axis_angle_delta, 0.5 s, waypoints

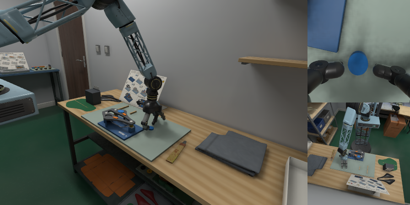R 681 -260 29, -1 1 -100, 100 6 -1, 45, tips 0 -35 158, 30 125 157, 0 33 160, -30 125 157. Base. Camera -36 -726 514, 79 50 -36, 55 -84 4

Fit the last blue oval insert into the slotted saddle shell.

position: -0.1 0.0 -0.6; rotation: -0.26 -0.69 0.68 0.4; gripper: 3.9; thumb: 0.0 0.2 0.0; index: 0.0 0.0 0.0; middle: 0.0 -0.5 0.0; ring: 0.0 0.0 0.0
base: 0.0 0.0 0.0
